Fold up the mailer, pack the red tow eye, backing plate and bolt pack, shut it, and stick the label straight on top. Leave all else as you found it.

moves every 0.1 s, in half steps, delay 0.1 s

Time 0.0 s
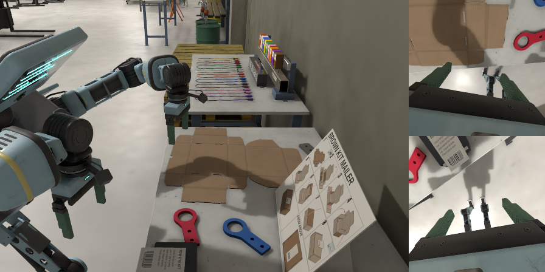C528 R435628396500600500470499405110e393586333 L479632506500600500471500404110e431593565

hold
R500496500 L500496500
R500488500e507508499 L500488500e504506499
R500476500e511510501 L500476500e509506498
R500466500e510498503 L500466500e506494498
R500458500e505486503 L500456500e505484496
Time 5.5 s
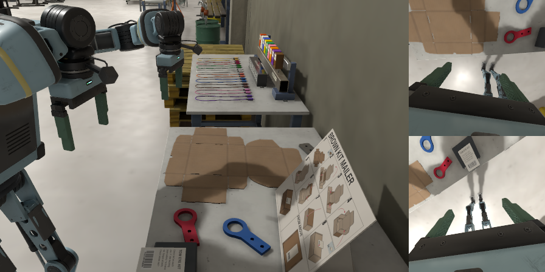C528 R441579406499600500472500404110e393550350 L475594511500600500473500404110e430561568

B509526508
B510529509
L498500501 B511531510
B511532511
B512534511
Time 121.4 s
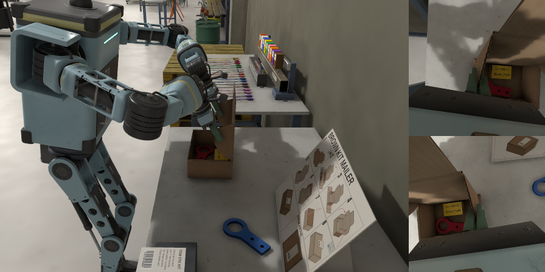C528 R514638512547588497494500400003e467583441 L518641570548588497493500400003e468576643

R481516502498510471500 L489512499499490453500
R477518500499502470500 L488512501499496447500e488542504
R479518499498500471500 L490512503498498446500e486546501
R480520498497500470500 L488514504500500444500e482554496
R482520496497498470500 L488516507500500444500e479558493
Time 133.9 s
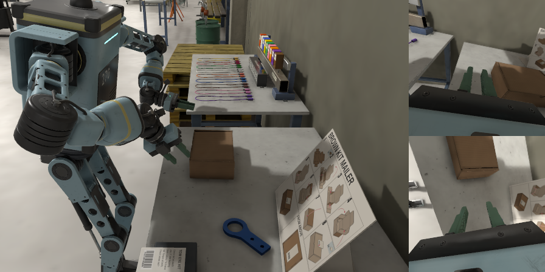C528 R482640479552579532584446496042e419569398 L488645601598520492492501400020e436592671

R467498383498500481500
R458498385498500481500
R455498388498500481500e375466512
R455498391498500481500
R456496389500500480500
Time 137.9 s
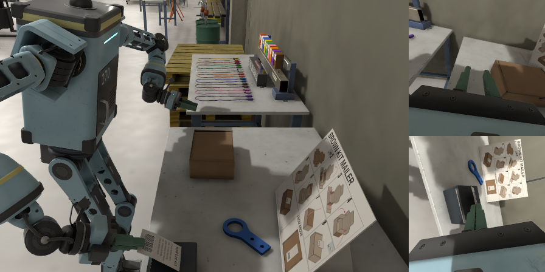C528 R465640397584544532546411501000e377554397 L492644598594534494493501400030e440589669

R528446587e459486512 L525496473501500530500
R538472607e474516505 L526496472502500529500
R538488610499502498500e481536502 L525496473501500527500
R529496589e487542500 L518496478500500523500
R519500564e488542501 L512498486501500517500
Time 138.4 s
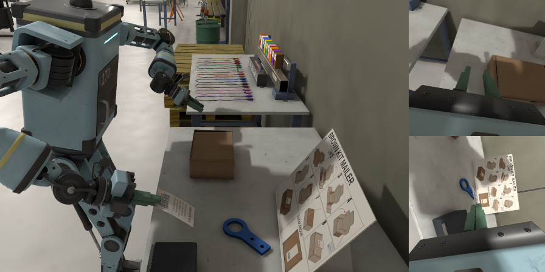C528 R473632421585543531545411501000e370555399 L499643591583555494493500400030e447584666

R517498550 L511496489500500513500
R515500549501502502500 L510500490500500513500
R513496543 L510496490500500510500
R509498531 L507500492501500507500
R508500519 L503500495501498504500
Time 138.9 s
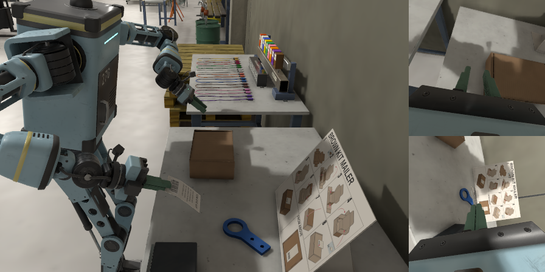C528 R478632435585544531546411500000e365572401 L501643588576565495493500400030e452581663

R506500518 L503498498501500504500
R506498518 L505498496501500504500
R506498518 L505500496501500504500
R505500516 L503500495501500504500
R505500516 L503498495499500506500
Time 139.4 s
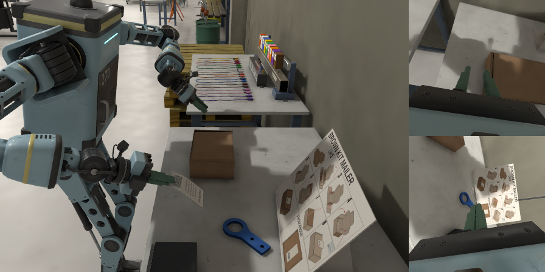C528 R480632439585543531546411500000e364578403 L502642587573568496494500400030e454580662

R505498519e501514502
R505498519e509506498 L503500498500500503500
R506500518e512504496 L505500496501500504500e508492494
R507502515e518492491 L505500496501500504500e509490493
R507498515e525478486 L503498495501500504500e505490493
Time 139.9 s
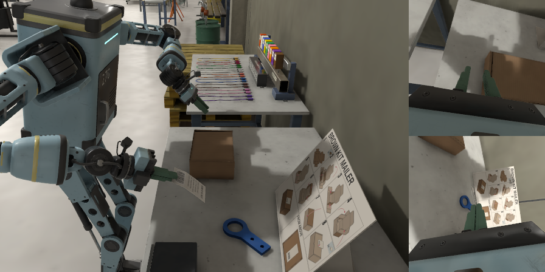C528 R481631444585543531545411500000e366582403 L504642586571570496494500400030e455579661

R503502520e530474484 L502502496499500506500
R507498525500502500500e541468481 L506496495499500506500
R507500528e546468481 L503502495501500507500
R508496527e542474485 L505498493501500507500
R507498525e543480490 L505498493499500506500
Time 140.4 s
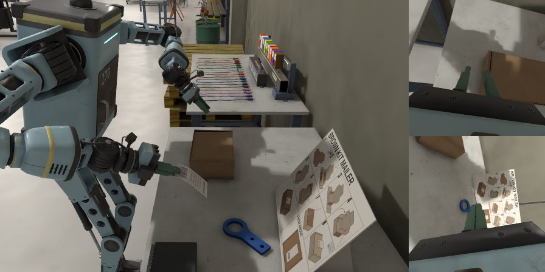C528 R483631451585544530546411500000e377574398 L505642584566575496494500400030e457576659

R508498527e543482490 L505498493499500506500
R507500528e542486492 L506500495501498507500
R507498528e541486494 L506496495502498506500
R507498525e542486495 L505498493501500504500
R509498541 L507498489500500510500
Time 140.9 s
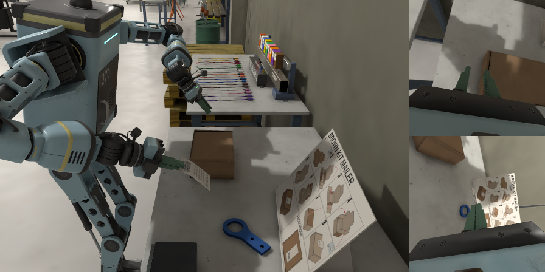C528 R485631458585543530546411500000e387570396 L506641583562578497495500400030e459575657

R515500575500500500500e626474503 L513498485500500520500
R525498603e662488518 L521494478501500524500
R527498616e663516540 L523494474501500527500
R525496620502502499500e646544553 L523490472501500527500
R524496621e638552570 L522492473501498527500
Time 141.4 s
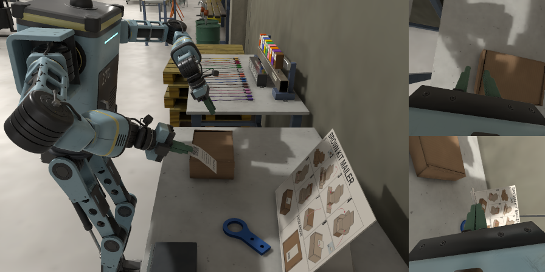C528 R491630482585543530545411500000e420568399 L511640577545589498495500400030e464571651

R524496621500502500500e632544587 L520490474502498529500
R525494620e623534602 L522490473501500530500
R525496620e609530610 L522492473499500528500
R525500620e594530614 L520494474501498527500
R523500617500502500500e576528616 L522486473501498527500
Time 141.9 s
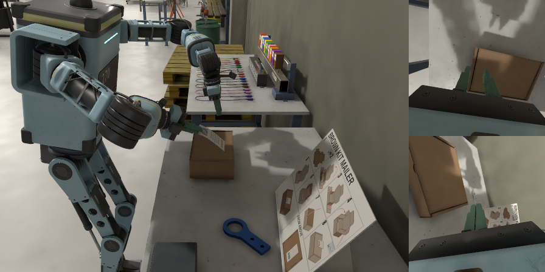C528 R498630515586543529545411499000e456579423 L517638570520598499496500400030e471568639

R520518606e554532608 L522488473502500529500
R517532583e532532587 L518494468501500524500
R509530544 L509504450500500513500
R501520512 L502512435
R499516498 L500516426500500500500
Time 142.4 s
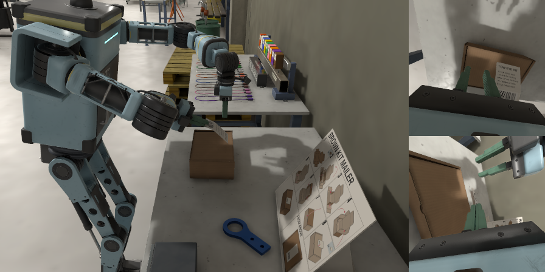C528 R503635536586543527545411499000e469587448 L521637559500600500496500400030e477568623

R500516497 L500518426e510508431
R502516499 L500516429
R500516500 L501514436
R497512500 L501510449
R499508498 L500508464
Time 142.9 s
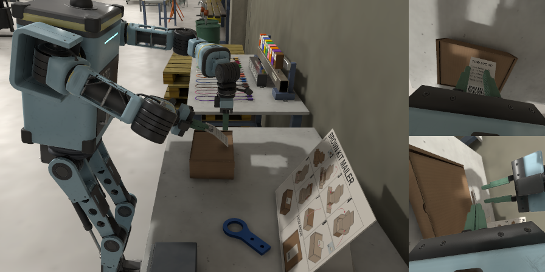C528 R502639536586543528545411499000e468591448 L521641539500600500496500400030e479572602

hold
L500502497
hold
hold
R499510498500498500500 L500512500
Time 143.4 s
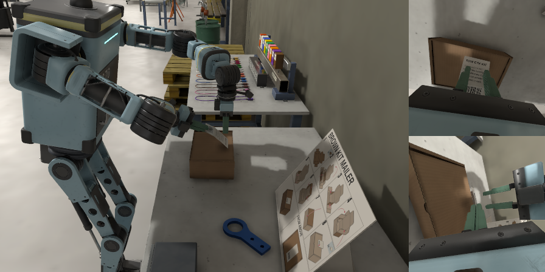C528 R502640536586543528545411499000e468591448 L521642537500600500496500400030e478573600

R499522496500494500500 L501524502
R495528497 L498530501
R492526499 L497530500
R486528501e496514508 L494532499
R483528501 L493532501
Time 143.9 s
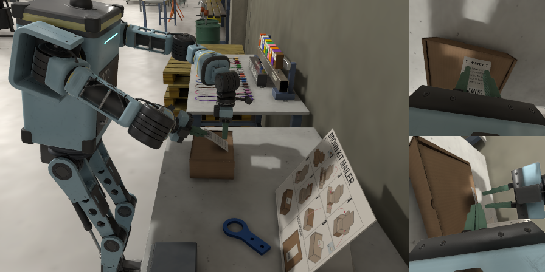C528 R500647535585543530545411500000e466594448 L520650537500600500496500400030e478577599

R486528501 L493532501
R487530500 L493532501
R493524501 L496524501
R496516501 L497518500
R496508501 L500518500
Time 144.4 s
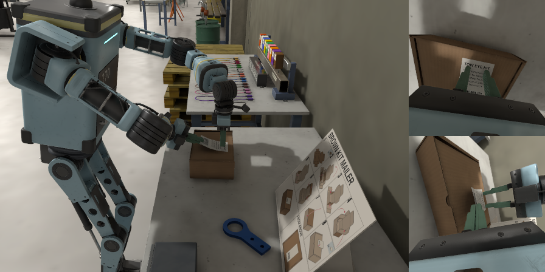C528 R498653535585543530545411500000e464599449 L519657537500600500496500400030e477581598

R497502500500500500514 L500522500e498506494
R500500500 L500516500
hold
hold
R497498500
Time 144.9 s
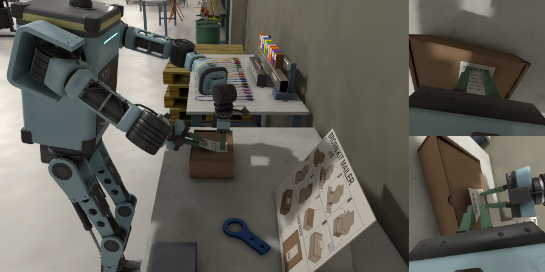C528 R497654535585543530545411500014e464599449 L519660537500600500496500400030e476582597

R487492500
R476486499
R464480490504496502500e498490484
R463480478507490505500
R485490458509484505500
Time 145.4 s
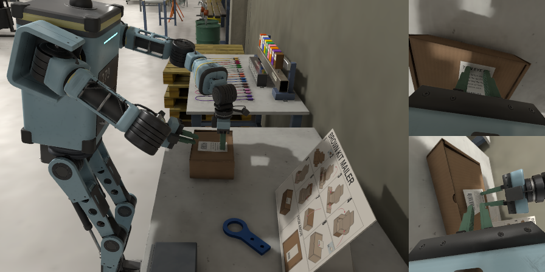C528 R490650533583544534547412499014e463597445 L519660537500600500496500400030e476582597

R507504444513478507500
R515510438516474508500
R512514437515476509500e452456413
R507518451509486505500e464474444
R504520469504494502500
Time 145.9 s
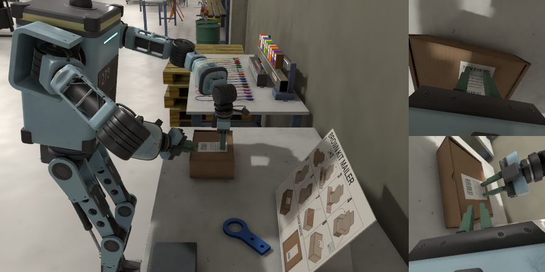C528 R492652518573543553552415498014e454588425 L519660537500600500496500400030e476582597

R500524487
R500524497
R500516500
hold
hold
